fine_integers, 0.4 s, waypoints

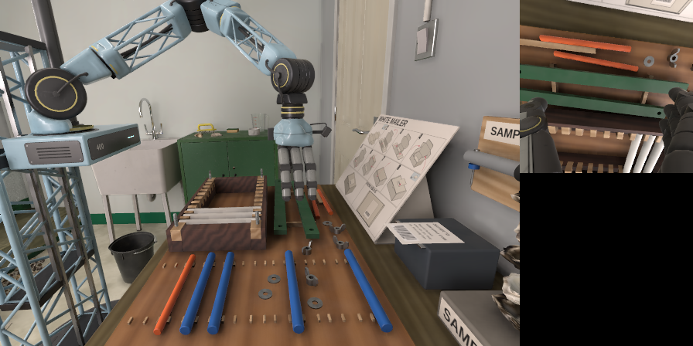R 704 -119 94, -2 0 -100, -1 -100 0, 152, tips 0 -110 165, 30 108 166, 0 108 166, -30 108 166. Camera 596 -820 322, 3 96 -27, 100 -4 -5
70395,-11863,9372,31392,-110,-252,15230,0,-10992,16469,3034,10782,16649,0,10782,16649,-3034,10785,16646

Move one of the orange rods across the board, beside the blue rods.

77942,-9683,7327,31377,269,-22,15230,0,-11037,16438,3034,10793,16637,0,10793,16637,-3034,10796,16634
